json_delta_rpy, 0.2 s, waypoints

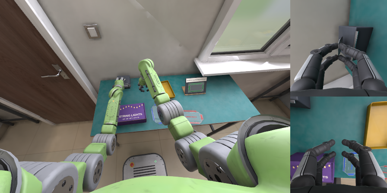R 628 -73 140, 13 1 -99, 7 -100 0, 16, tips 19 -16 146, 18 16 146, -18 16 147, -18 -16 146. L 753 120 127, 90 -5 -42, -42 3 -91, 0, tips 18 6 146, 18 -7 146, -18 -7 146, -18 6 145. Base. Camera 106 -9 799, 56 -7 -83, -12 -99 0

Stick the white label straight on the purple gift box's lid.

{"right": {"position": {"x": -0.7, "y": 0.1, "z": 0.0}, "rotation": {"roll": 0.1, "pitch": -0.2, "yaw": 0.5}, "thumb": {"thumb_x": 0.0, "thumb_y": -0.3, "thumb_z": -0.1}, "index": {"index_x": 0.0, "index_y": 0.3, "index_z": -0.2}, "middle": {"middle_x": 0.0, "middle_y": -0.2, "middle_z": 0.2}, "ring": {"ring_x": 0.0, "ring_y": -0.2, "ring_z": 0.0}}, "left": {"position": {"x": -10.0, "y": -3.7, "z": 27.2}, "rotation": {"roll": -0.1, "pitch": 0.1, "yaw": -0.2}, "thumb": {"thumb_x": 0.0, "thumb_y": -3.2, "thumb_z": -1.3}, "index": {"index_x": 0.0, "index_y": 5.8, "index_z": -2.5}, "middle": {"middle_x": 0.0, "middle_y": 6.6, "middle_z": -2.6}, "ring": {"ring_x": 0.0, "ring_y": -4.2, "ring_z": -2.2}}, "base": {"forward": 0.3, "left": -0.1, "turn_left": 0.0}}
